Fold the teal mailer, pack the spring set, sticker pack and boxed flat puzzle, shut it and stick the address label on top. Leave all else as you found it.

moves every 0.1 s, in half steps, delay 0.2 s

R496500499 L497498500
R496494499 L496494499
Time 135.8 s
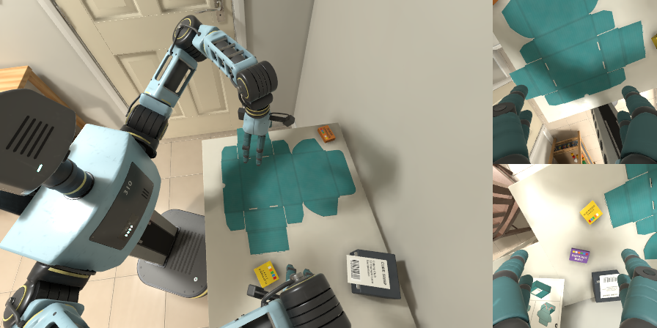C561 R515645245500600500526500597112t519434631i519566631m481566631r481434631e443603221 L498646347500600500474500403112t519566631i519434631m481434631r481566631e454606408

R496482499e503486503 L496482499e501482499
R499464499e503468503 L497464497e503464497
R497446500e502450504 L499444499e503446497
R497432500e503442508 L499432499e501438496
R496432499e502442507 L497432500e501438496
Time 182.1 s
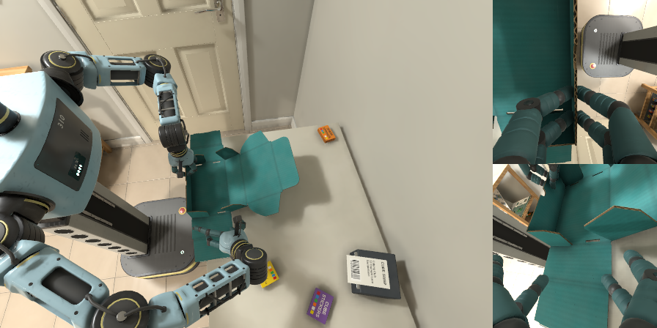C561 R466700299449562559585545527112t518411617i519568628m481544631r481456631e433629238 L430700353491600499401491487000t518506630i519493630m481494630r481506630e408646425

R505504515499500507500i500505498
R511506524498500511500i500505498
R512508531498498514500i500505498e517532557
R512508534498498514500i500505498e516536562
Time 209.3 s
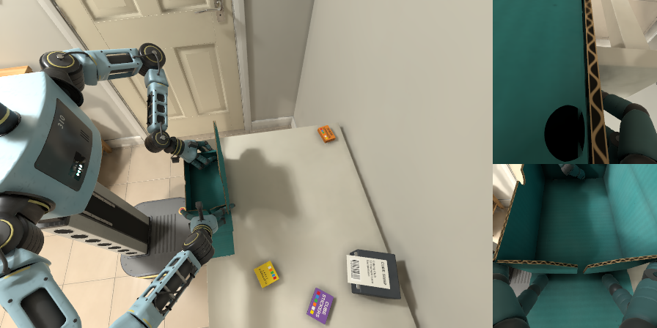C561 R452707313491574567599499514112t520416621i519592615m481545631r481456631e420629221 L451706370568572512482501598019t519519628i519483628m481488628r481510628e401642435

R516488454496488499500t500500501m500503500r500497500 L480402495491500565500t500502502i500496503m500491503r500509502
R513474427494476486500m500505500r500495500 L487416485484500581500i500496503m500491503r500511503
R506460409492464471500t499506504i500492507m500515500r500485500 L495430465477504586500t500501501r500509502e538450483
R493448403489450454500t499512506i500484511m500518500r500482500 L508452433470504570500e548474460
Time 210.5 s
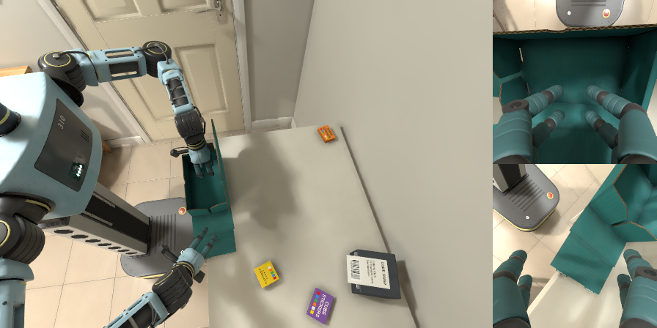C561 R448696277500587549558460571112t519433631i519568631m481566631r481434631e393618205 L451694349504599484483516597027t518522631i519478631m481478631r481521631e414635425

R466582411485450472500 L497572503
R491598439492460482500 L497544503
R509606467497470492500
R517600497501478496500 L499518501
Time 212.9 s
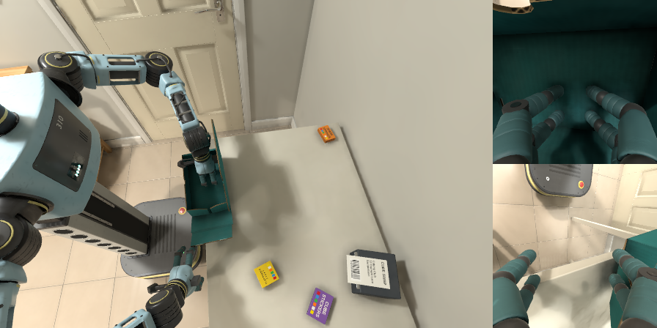C561 R444703272500584554477447581093t519445632i519554631m481554632r481445632e390618204 L451710349503599485483516597026t519521631i519478631m481478631r481521631e412642422

R543450606536466490500t500504500i500495500m500497500r500504500e577514529
R545460610530482503500t500505500i500494500m500496499r500505500e588518538 Lt500506502
R540466612520498519500t500505500i500494500m500496500r500506500e588518544
R523472612505514530500t500505500i500495500m500496500e579508544 Lt500507502
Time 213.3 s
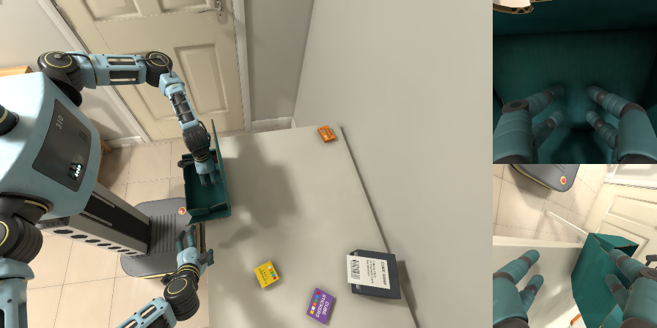C561 R450694287490571569451436559083t519449631i519549631m481548631r481450631e399620207 L451710349503599485483516597026t519521631i519478631m481478631r481522631e412642422

R506476610490528537500t500505500i500494500m500495500r500505500
R493486604474536533500t500505500i500494500m500495500r500505500
R485502595464534527500t500505500i500494500m500495500r500505500
R481520581455526513500t500505500i500495500m500495500r500505500
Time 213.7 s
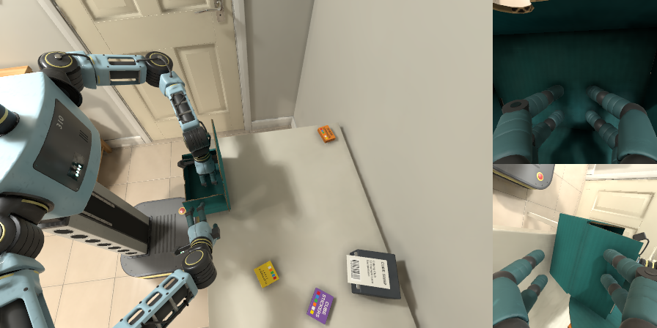C561 R453689305484567572467427560070t519456631i519542631m481542631r481456631e413622214 L451710349503599485483516597027t519521631i519478631m481478631r481522631e412642422

R485534563449516502500t500505500i500495500m500495500r500505500
R490538543444510489500t500505500i500495500m500495500r500505500
R496532521444508478500t500505500i500495500m500495500r500505500e560454570
R502528507448510468500t500505500i500495500m500495500r500505500e550452566
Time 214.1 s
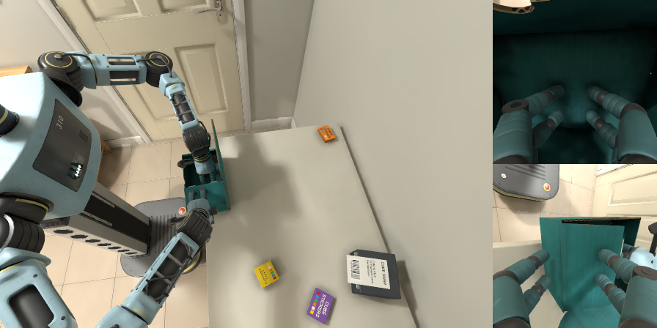C561 R451692317487582555481443580058t519462631i519536631m481536631r481461631e424618223 L451710349503599485483516597027t519521631i519478631m481478631r481522631e412642422

R509530503456512459500t500505500i500495500m500495500r500505500
R514532502465512453500t500505500m500495500r500505500 Lr500505502
R519534504470512447500t500505500i500495500m500495500r500505500
R520530505474510446500t500505500i500501500m500495500r500505500
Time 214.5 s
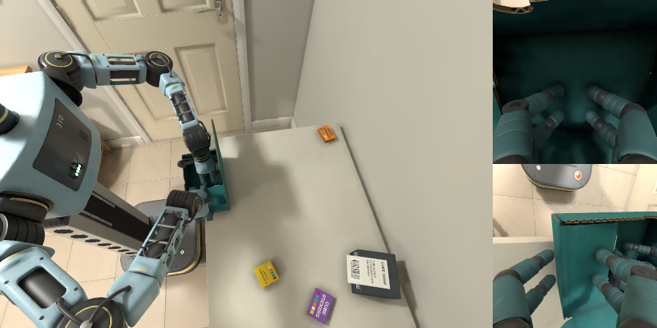C561 R451698318505595530479471593049t519468631i519533631m481530631r481467631e433611234 L451710349503599484483516597026t519521631i519478631m481478631r481522631e412642422

R521528506480508445500t500505500m500495500r500505500 Lt499508503
R523522505486506445500t500505500m500495500r500505500
R521518504488504445500t500505500m500495500r500505500
R518514501494504448500t500505500i500500501m500495500r500505500
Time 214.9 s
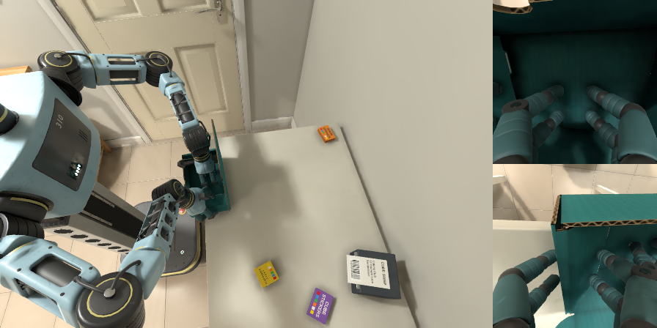C561 R455703319534593516478491597044t519474631i519534631m481525631r481472631e438612243 L451710349504599484483516597026t519521631i519478631m481478631r481521631e412642422

R514510500500502453500t500505500m500501500r500505500e502550516
R511506497504500463500t500505500m500501500r500505500e494548497 Lt499509502
R508504494505500474500t500500499i500500499r500505500
R507504493502500483500t500499500r500505500
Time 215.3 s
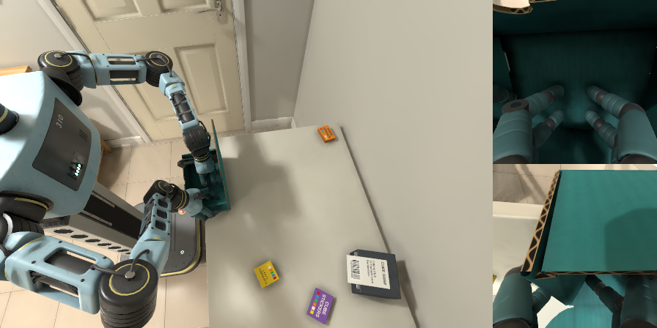C561 R458704319559580513478500598041t519480631i519537632m481522631r481478631e440619249 L451710349503599484483516597026t519521631i519478631m481478631r481521631e412642422

R507504493i500500499r500505500e493520488
R504502493r500505500e491518483
R504502493t500505499i500491500m500492498r500507498e490518482
Rt500514495i500476497m500478492r500519491e492512485
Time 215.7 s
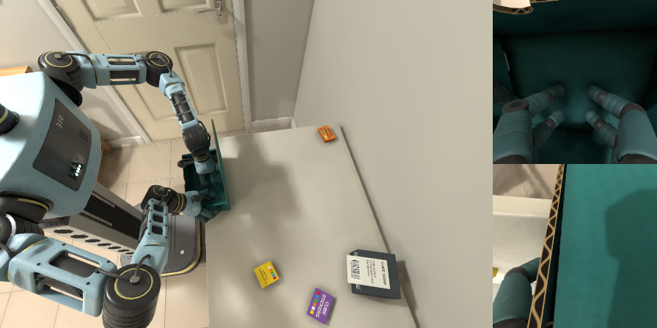C561 R459705318566573514478501598044t519479631i519539631m481524631r481483631e439624248 L451710349504599484483516597026t519521631i519478631m481478631r481522631e412642422

R503502494t500521490i500463490m500466484r500529483
R501500499t500517491i500467489m500468483r500528482 Lt499509502
Ri500474490m500471484 Lr500505501
Rt500512495i500477492m500472485r500526484
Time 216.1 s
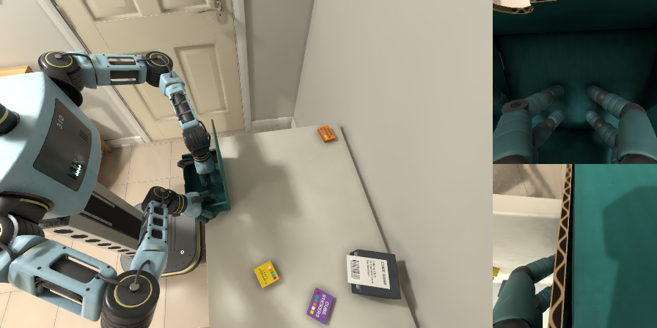C561 R460705317566573514478501598020t519490627i519526630m481517629r481489629e438626245 L451710349503599484483516597026t519521631i519478631m481478631r481522631e412642423

Ri500486495m500475487
Rt500508496i500490496m500478489r500523486
hold
Ri500489495
hold
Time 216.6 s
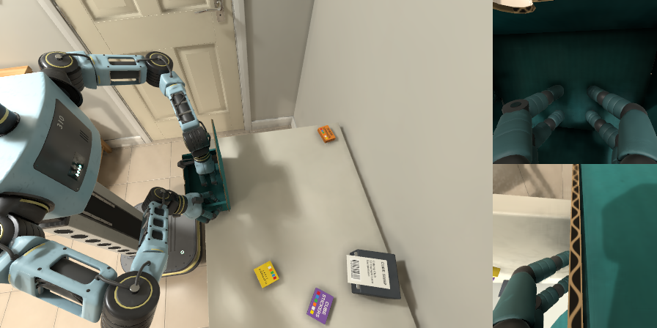C561 R460705317567573514478501598004t519493626i519513627m481512628r481492628e438626245 L451710348503599485483516597027t519522631i519478631m481478631r481522631e412642423

R496498504t500507497i500492497m500481490r500520489
R496502504t500504499i500496499m500485493r500516492
R497508506t500502499i500499499m500488494r500513493 Lr500504501
R497514506501500499500t500501499i500501500m500490496r500512494
R497520506t500501500i500502501m500492497r500510495
R499524504501500499500t500500501i500503501m500493497r500509496
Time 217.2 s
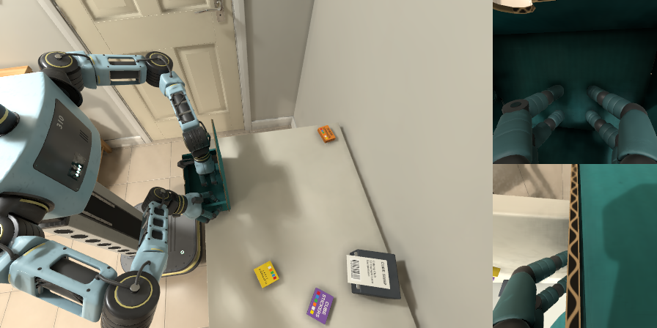C561 R460705317567573514478501598006t519492627i519514627m481512628r481492628e438627245 L451710348503599485483516597027t518522631i519478631m481478631r481522631e412642423

R499526504501500499500i500504501m500494498 Lr500503501
R499522504500500497500t500501499i500504501m500493497r500509496 Lt500508502
R500524503501500496500t500501499r500508496
Ri500502501
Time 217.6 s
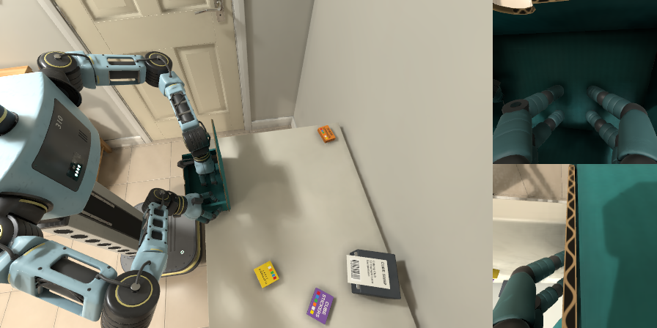C561 R460707317568572515479500598011t519490628i519517628m481512628r481491628e437628246 L451710348503599485483516597027t518522631i519478631m481478631r481522631e412642422

Rt500501500m500494498r500508497
Rt500501500
Ri500501500 Lt500508503r500502502
hold
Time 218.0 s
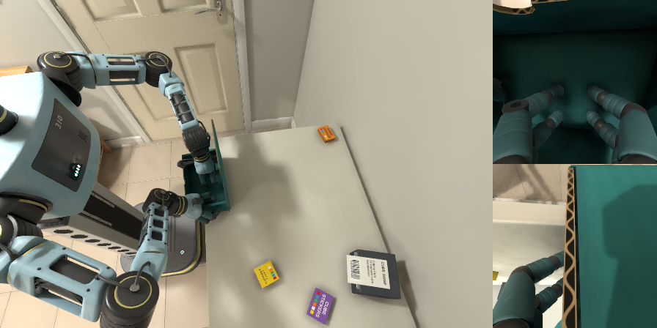C561 R460707317567573515478500598014t518489628i519519629m481511628r481490628e437628245 L451710349504599485483516597027t518522631i519478631m481478631r481522631e412642422

hold
R500508506500500494500t500506497i500492497m500487494r500516492 L500474503r500502501
R499496507497502497500t500510495i500485494m500481490r500522488 L500428503
R493494507497506497500t500510495m500481490 L501384501496506499500r500501500
R486494503498512496500i500492497 L497362506499512499500t500497499r500499499e511440521
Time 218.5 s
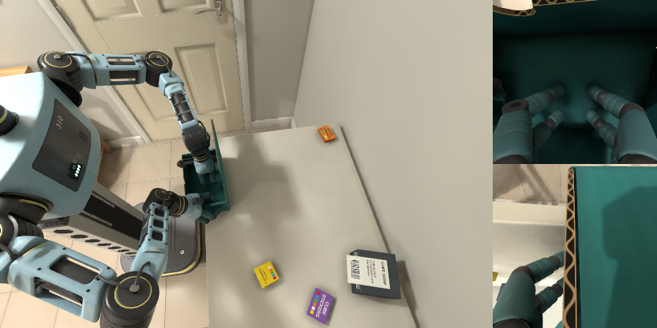C561 R460707317566574515478500598010t518490628i519516627m481511628r481491628e437628245 L451708349503599485483516597031t518526633i519478631m481478631r481523632e412642423

R482496499501514496500m500480489r500521488 L485384533500514500500t500493498e496444537
R483496495501514496500t500503499i500501501m500487494r500514493 L475416567503512500500
Rt500502499i500502501m500488495r500513494 L467458603
L460482624501502501500t500498499
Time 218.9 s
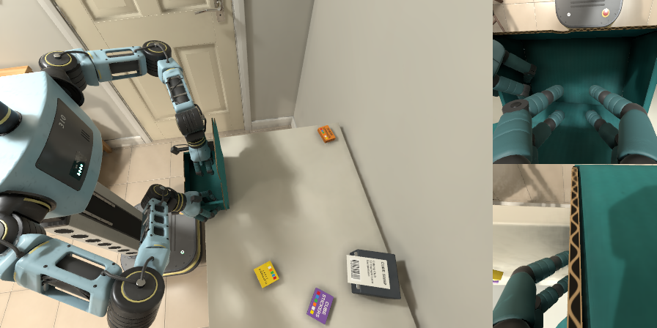C561 R458706318567574511483501599005t518492627i519513626m481511628r481491628e438629247 L451689351503599483488517598029t518524632i519478631m481478631r481522632e413634427

Ri500499500m500487494 L458500636t500499499
L455504639504498501500
L456506640504498501500
L456506640504496501500
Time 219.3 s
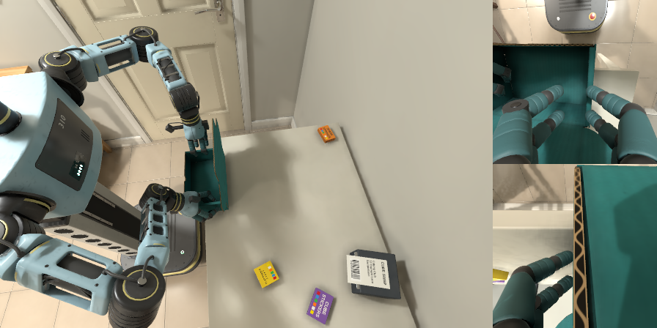C561 R457706317568573509486501599007t518491627i519515627m481512628r481491628e438630248 L445685371503599483489517598027t518521631i519478631m481478631r481522631e402630440

L455506642
L458506633504498501500
L468504596504498501500
hold
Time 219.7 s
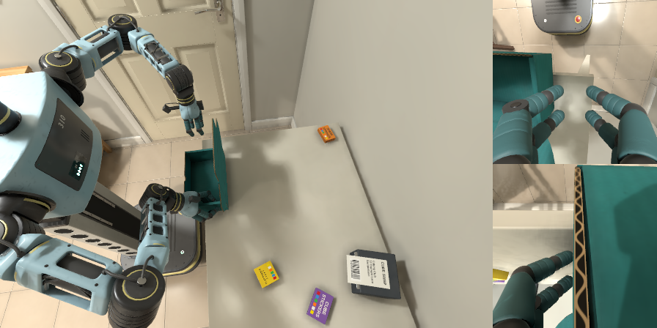C561 R457706317568573509486501599007t518491627i519514627m481512628r481491628e438630248 L438686393503599485488516598027t518521631i519478631m481478631r481522631e383625452

hold
hold
Ri500498499
hold
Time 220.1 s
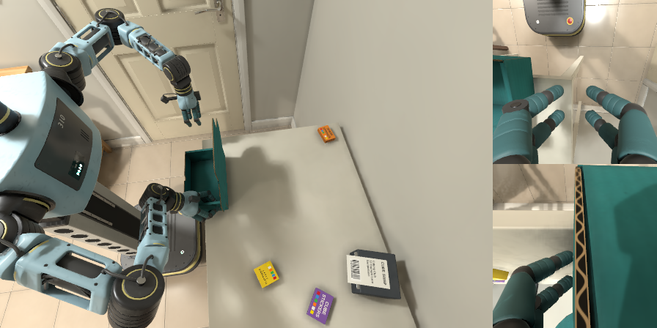C561 R457706317568573509486501599007t518491627i519515627m481512628r481491628e438630248 L435687403503599486487514598027t518521631i519478631m481478631r481522631e373622455

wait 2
R497500497 L496498499
hold
R498500496
Rt500501500
hold
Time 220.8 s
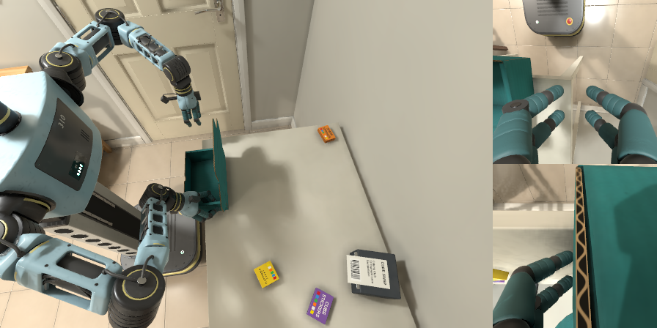C561 R457706317568573509486501599007t518491627i519514627m481512628r481491628e438630248 L435687403503599487487514598027t518521631i519478631m481478631r481522631e373622455

R499500499
Rt500502499r500512494
B502499500
B508496500
B517491500
B526485500
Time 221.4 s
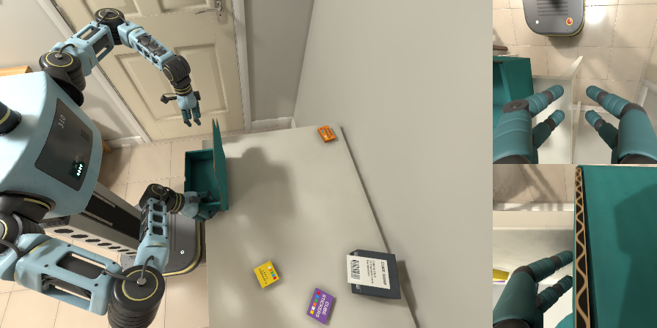C561 R457706317568573509486501599007t518491627i519514627m481512628r481491628e438630247 L435687403503599486487514598027t518521631i519478631m481478631r481522631e373622455

B535480500
B543476499
L501500496 B549473499
B554470499
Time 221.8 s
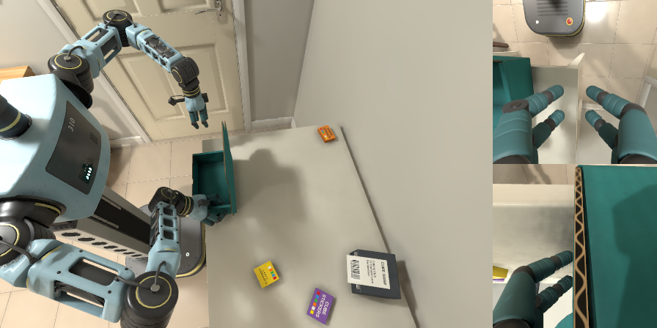C561 R467706313568573509486501599007t518491627i519514627m481512628r481491628e448630243 L445687399503599486487514598027t518521631i519478631m481478631r481522631e383622451

B557468500
B560467500
B561467500
B560467499
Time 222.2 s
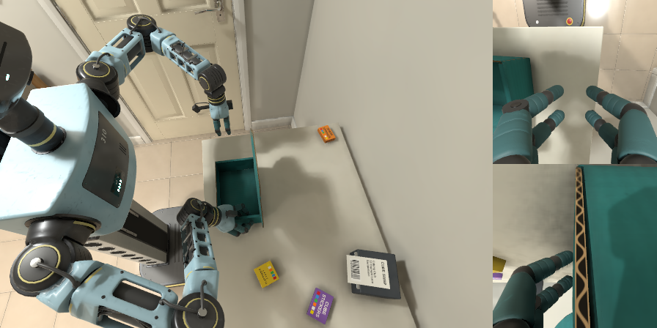C561 R490706304568573509487501599007t518491627i519514627m481512628r481491628e471630234 L468687390503599486487514598027t518521631i519478631m481478631r481522631e406622442

B558468499
Rt500501500 B555469499
B550472500
B544476500
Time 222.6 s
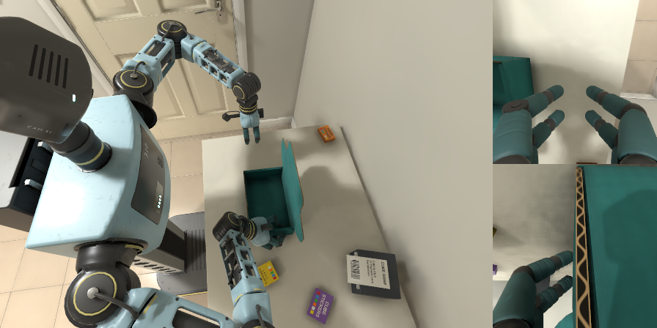C561 R517707293567573509487501599007t518491627i519514627m481512628r481491628e497630224 L495687379503599487487514598027t518521631i519478631m481478631r481522631e432622432

B536480500
B528484499
B519489499
B510494500
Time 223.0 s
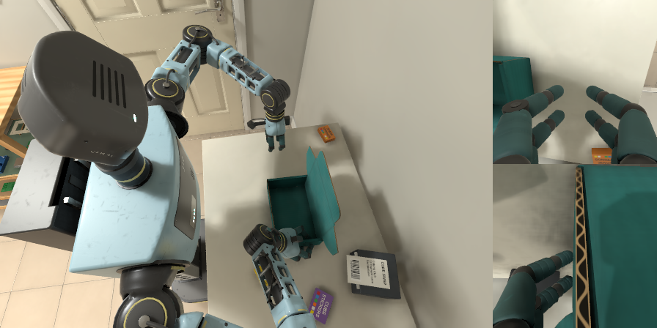C561 R537707285567573509487500599007t518491628i519514627m481512628r481491628e516630216 L515687371503599487487514598027t518521631i519478631m481478631r481522631e452622424

hold
hold
hold
hold
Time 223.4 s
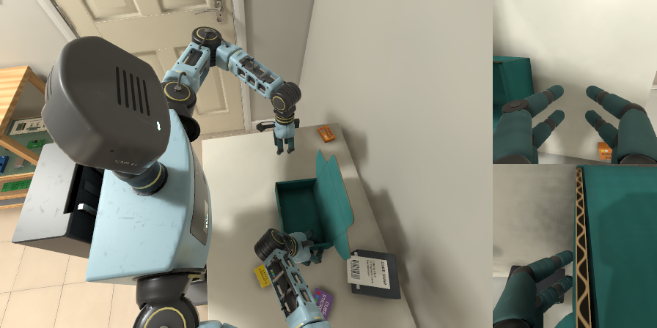C561 R542707283567573508487501599007t518491628i519514627m481512628r481491628e522630213 L520687368503599487487514598027t518521631i519478631m481478631r481522631e458622422

hold
hold
Ri500498499
hold
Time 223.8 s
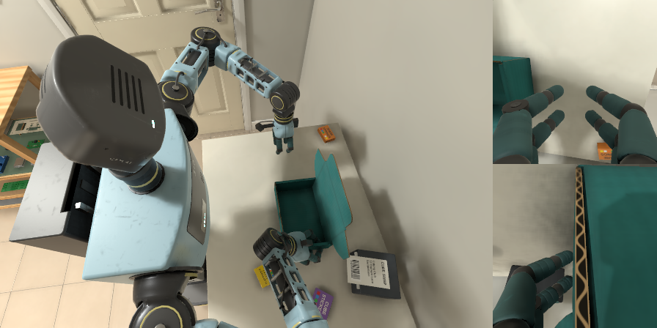C561 R542707283568573508487501599007t518491628i519514627m481512628r481491628e522630214 L520687369503599486487514598027t518521631i519478631m481478631r481522631e458622422

hold
R499500499500500500500 L506500503t500501500i500499500m500499500
L542504523503496500500t500513500i500487500m500487500r500512500
L582508544507492501500t500525500i500475500m500475500r500524500
